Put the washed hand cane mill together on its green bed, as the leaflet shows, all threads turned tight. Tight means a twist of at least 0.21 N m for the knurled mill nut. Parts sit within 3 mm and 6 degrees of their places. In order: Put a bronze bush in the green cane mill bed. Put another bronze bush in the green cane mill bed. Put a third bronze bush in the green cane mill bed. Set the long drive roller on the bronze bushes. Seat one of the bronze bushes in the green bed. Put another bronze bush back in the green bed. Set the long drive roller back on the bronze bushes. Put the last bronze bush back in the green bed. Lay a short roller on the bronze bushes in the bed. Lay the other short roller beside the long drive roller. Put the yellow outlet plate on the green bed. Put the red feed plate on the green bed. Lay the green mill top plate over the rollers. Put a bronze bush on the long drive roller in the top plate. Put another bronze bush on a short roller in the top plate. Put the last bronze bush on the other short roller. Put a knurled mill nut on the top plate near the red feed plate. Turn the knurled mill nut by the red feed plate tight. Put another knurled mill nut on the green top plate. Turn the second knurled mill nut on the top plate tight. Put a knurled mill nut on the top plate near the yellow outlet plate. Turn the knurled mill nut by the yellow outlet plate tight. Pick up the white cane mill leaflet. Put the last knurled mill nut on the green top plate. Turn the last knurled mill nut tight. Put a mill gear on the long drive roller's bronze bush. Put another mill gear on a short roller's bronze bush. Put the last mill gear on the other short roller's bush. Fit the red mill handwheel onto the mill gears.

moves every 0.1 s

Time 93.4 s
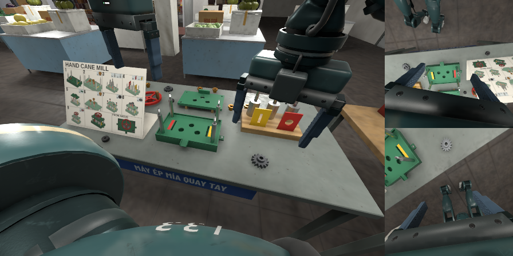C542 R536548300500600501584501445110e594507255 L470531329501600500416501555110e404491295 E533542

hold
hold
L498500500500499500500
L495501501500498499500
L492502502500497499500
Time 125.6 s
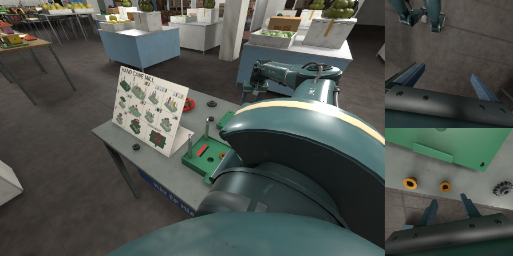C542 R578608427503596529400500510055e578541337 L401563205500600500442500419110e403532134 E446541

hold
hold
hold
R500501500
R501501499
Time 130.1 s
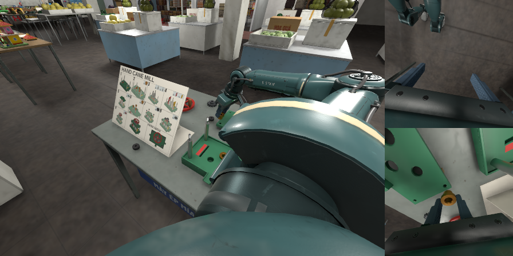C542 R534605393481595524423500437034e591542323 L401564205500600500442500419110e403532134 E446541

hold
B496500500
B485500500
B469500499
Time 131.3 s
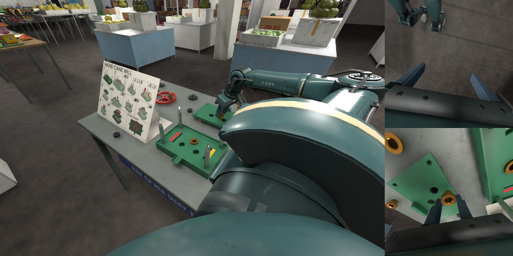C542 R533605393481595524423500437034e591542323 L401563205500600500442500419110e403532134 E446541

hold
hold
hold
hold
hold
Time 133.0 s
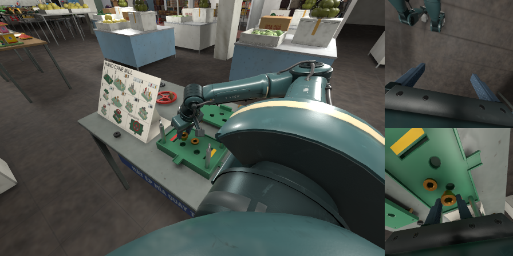C542 R490608360481595524423501437034e573541340 L401563205500600500442500419110e403532134 E446541

R497509498
R500503500
hold
hold
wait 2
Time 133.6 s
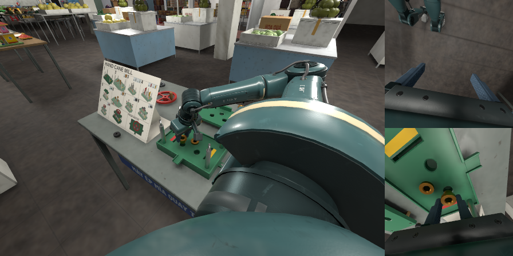C542 R489611359481595524423500437034e572541341 L401563205500600500442500419110e403532134 E446541

R500499501
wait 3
R500501500
R499503500
R499505499
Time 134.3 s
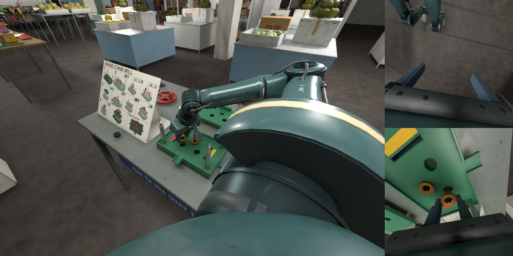C542 R489611359480595524423500437034e572541341 L401563205500600500442500419110e403532134 E446541

R500506499
R500506499499500501500
R500506500
R500506500500500500500
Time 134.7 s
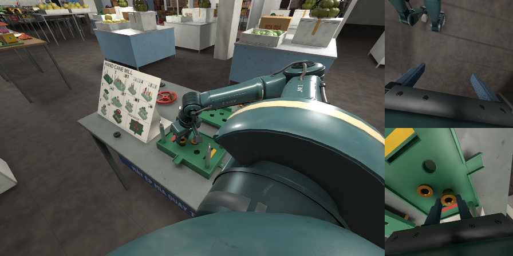C542 R488614359480595523423499437034e572541342 L401563205500600500442500419110e403532134 E446541

R500505500
R500505500
R500505500
R500506500
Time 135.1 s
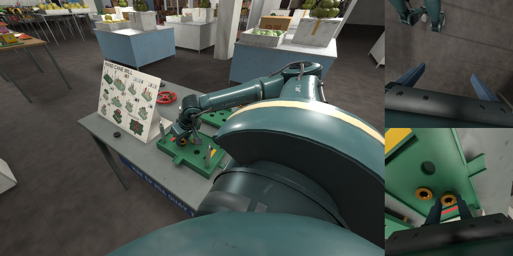C542 R488617359480595524423499437034e571542342 L401563205500600500442500419110e403532134 E446541

R500506500
R500505500
R500504500500500500512
R500503500
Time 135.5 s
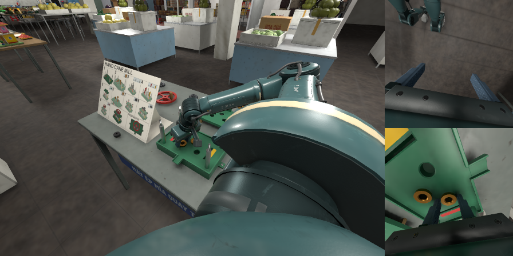C542 R488619359480595524423499437040e570542343 L401563205500600500442500419110e403532134 E446541

hold
hold
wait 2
R501491501
R503480503500501500503
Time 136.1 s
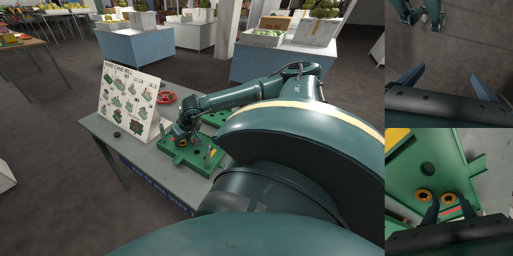C542 R488616359480595524422499437046e570542342 L401563205500600500442500419110e403532134 E446541

R514475513501504501500
R528477525502507501506
R539480535503510502500e531498475
R544484540504512502500e530501473 Le500500500
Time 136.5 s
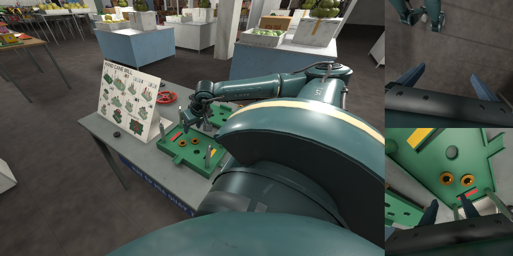C542 R499607369481594528417499445053e581540335 L401563205500600500442500419110e403532134 E446541

R547489542505513502500e525501474
R548491544505514502503e520501478
R548494543504513502500e515501482
R549496544505513501500e511501486
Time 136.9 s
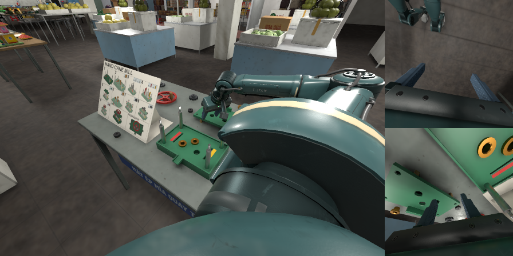C542 R523603390485591538407499464056e590541325 L401564205500600500442500419110e403532134 E446541

R549499543505513501500e507500491
R549500543505513501500e505501493
R548501542505513501500e502502497
R549503543505513500500e497502504
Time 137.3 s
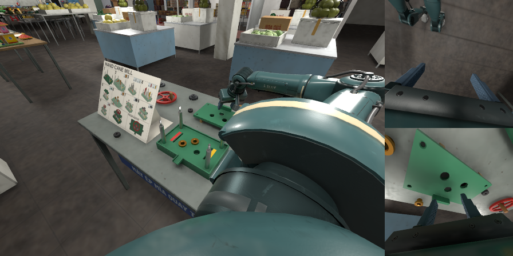C542 R544603408492588547401500483056e592542322 L401564205500600500442500419110e403532134 E446541

R549506543505513500500e494501508
R549508543505513500500e492500510
R547509541505513500500e488502514
R543509538505512500500e486501517
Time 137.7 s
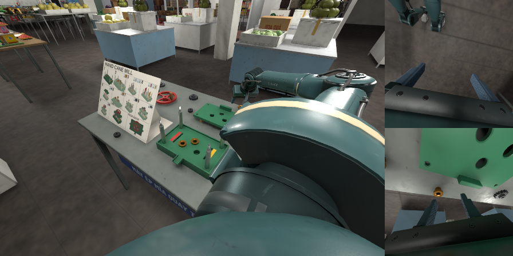C542 R565607426501585553400500502056e588543327 L401564205500600500442500419110e403532134 E446541

R532507529504509500500e486501516
R522505519503506499500
R509501510502503499500
R502501503
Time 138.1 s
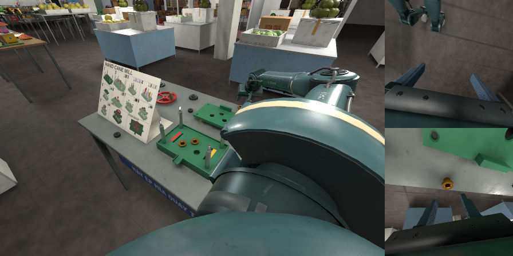C542 R573609433506583556401500510056e584543331 L401564205500600500442500419110e403532134 E446541

hold
hold
hold
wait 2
R499501499
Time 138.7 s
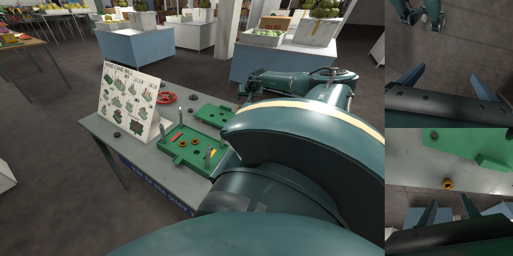C542 R573609433506583556401500510056e584543332 L401564205500600500442500419110e403532134 E446541

hold
hold
hold
R500509502
R500519505501500501500
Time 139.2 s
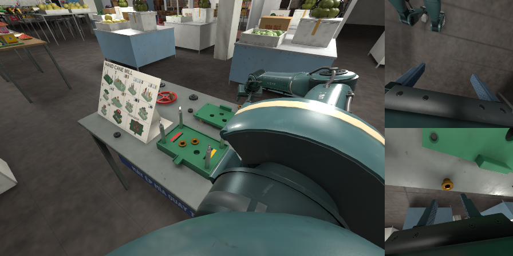C542 R573611433506583556401500510056e583543332 L401564205500600500442500419110e403532134 E446541

R500525507
R500526507
R500521506500501501500
R501515505
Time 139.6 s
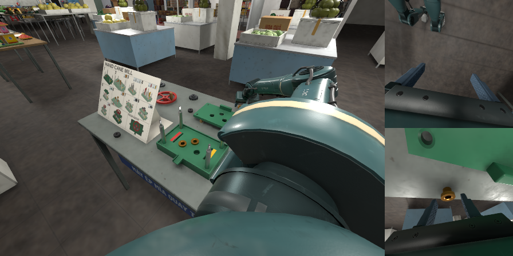C542 R573621436505582557401499510056e577543338 L401564205500600500442500419110e403532134 E446541

R501508503500500500500
hold
R500500500
R500500500500500500460
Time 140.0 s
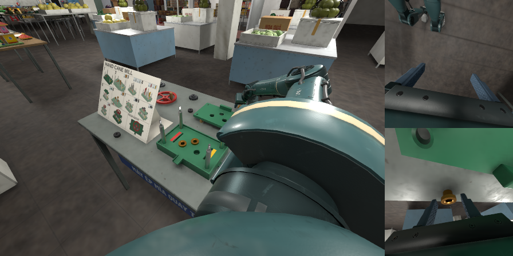C542 R573623437505582557401499510056e575543339 L401564205500600500442500419110e403532134 E446541

R500500500500500500460
R500500500500500500460
R500500500500500500460
R500500500500500500465
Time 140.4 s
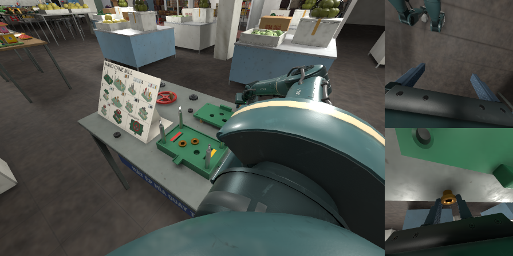C542 R573623437505582557401499510035e575543339 L401564205500600500442500419110e403532134 E446541

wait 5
R500499500
hold
hold
hold
R499491499
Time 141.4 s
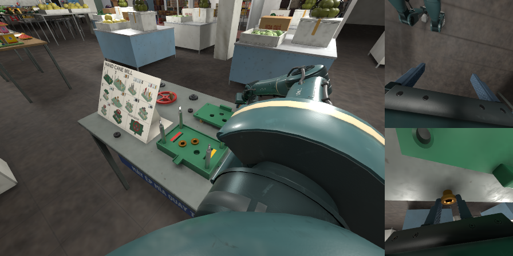C542 R573623437505582557401499510034e575543339 L401564205500600500442500419110e403532134 E446541

R496481497500498500500
R487469490500494500500
R478459483500490500500
R473452479500489500500
